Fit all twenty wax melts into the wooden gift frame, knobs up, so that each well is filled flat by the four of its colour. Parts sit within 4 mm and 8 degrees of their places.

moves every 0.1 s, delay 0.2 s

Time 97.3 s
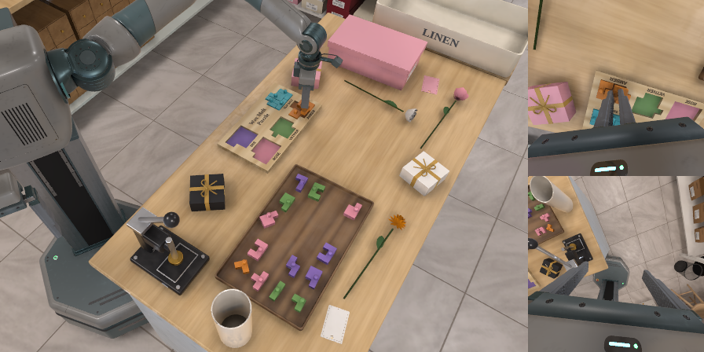C555 R388687342500600500411500455128e307638324 L536772515500600500486500401012e464668545

L498504501
L498506501
L498506500
L499506500
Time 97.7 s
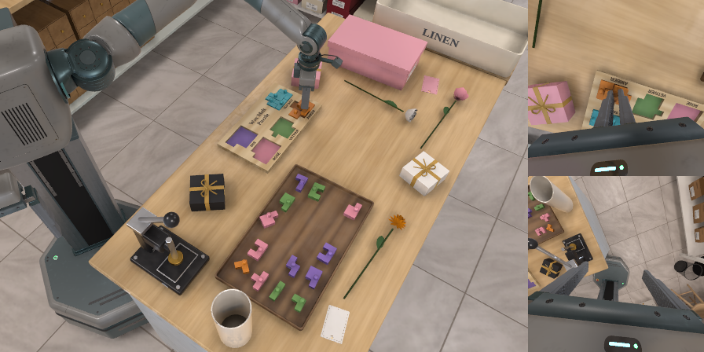C555 R388687342500600500411500455128e307638324 L535774515500600500487500401012e465668545

L499506500
L499506501
L499506501
L499506501
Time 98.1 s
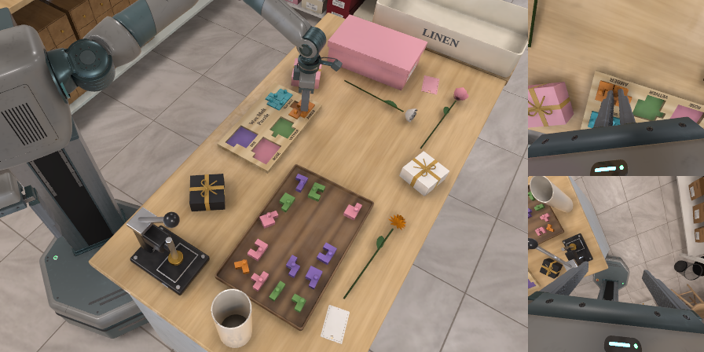C555 R388687342500600500411500455128e307638324 L535776515500600500487500401012e465669544

L499504500
hold
hold
L498500500500500500510
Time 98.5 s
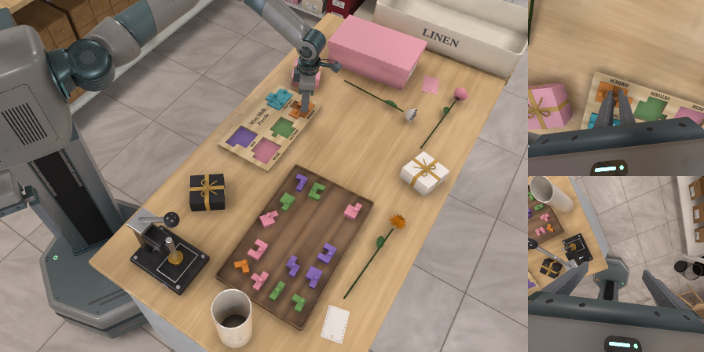C555 R388687342500600500411500455128e307638324 L536778515500600500487500401012e466670544

L498500500500500500508
L499499500
L499492500
L498484500
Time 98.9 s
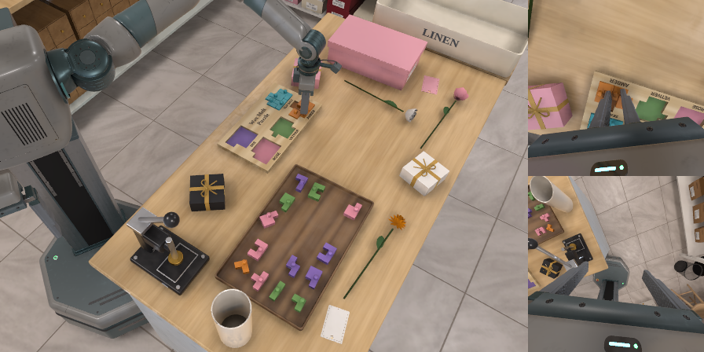C555 R388687342500600500411500455128e307638324 L535778515500600500487500401020e466670544

L496474494500502500500
L493467485500504500504
L488469469500506500500
L482476453500508500500
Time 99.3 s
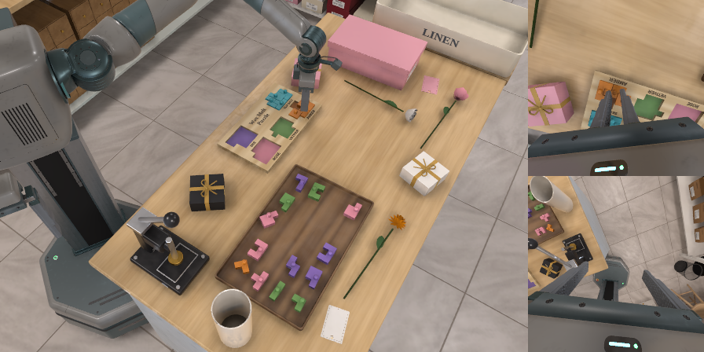C555 R388687342500600500411500455128e307638324 L535772513500600500486500401022e464667545

L478486440500509500500
L476493434500510500500
L475497432500510500500
L475498432499510500500
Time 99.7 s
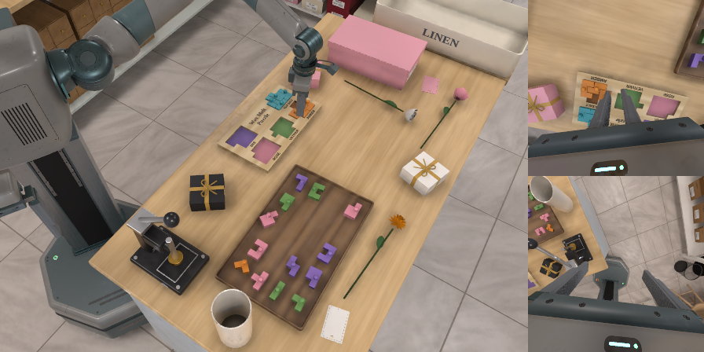C555 R388687342500600500411500455128e307638324 L529766497500600501476501403024e466665543

L475499432499510500500
L475499432499510500500
L474499431499510501500
L474499432500510501500
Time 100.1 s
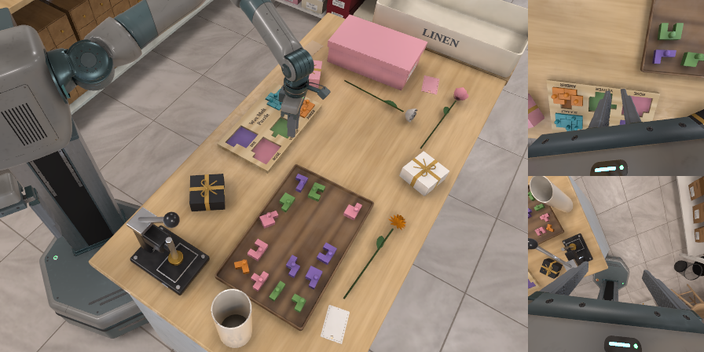C555 R388687342500600500411500455128e307638324 L522766475501600500466501406024e472668537

L475499432500510500500
L475499432500510500500
L475499432499510500500
L475499432499510500500
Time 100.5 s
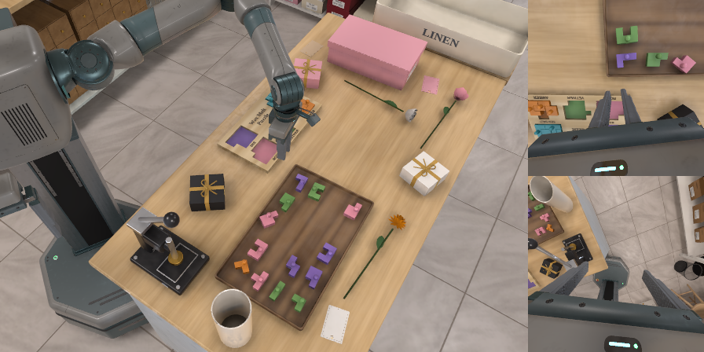C555 R388687342500600500411500455128e307638324 L514766452500600501455501410024e481675527

L475498432499510500500
L475498431500510500500
L475498431500510500500
L474499431500510500500
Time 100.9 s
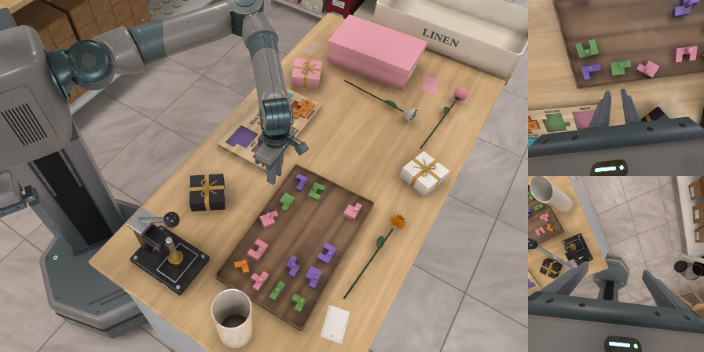C555 R388687342500600500411500455128e307638324 L507766430500600500446500416024e489688513

L474499432499510500500
L474499432499510500500
L475499433499510500500
L476499434500509500500
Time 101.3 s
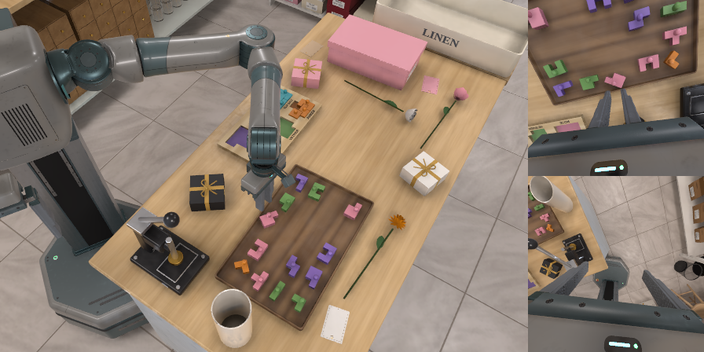C555 R388687342500600500411500455128e307638324 L499766408500600500437500423024e495701493

L477499438500509499500
L478501443500508499500
L481505451500507499500
L484509459499506500500
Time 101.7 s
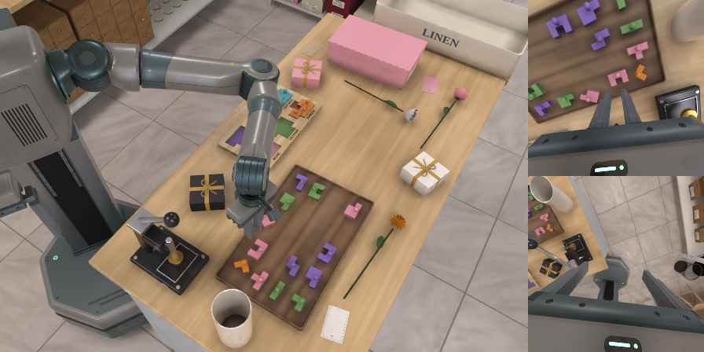C555 R388687342500600500411500455128e307638324 L492766388500600501429500429024e496710472

L488513471499505500500
L492516481499504500500
L495516491
L497513496
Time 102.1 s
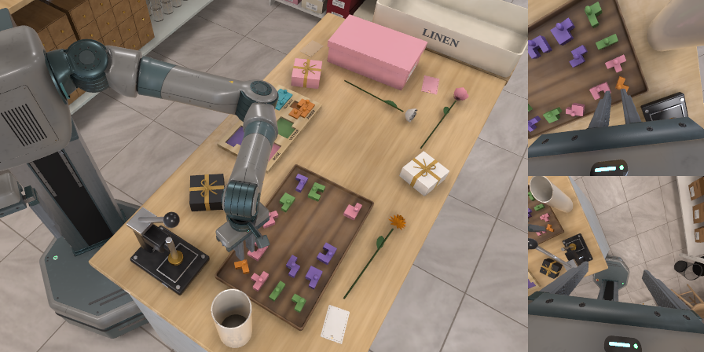C555 R388687342500600500411500455128e307637324 L488770377500600500425500434024e495714461

hold
hold
hold
hold
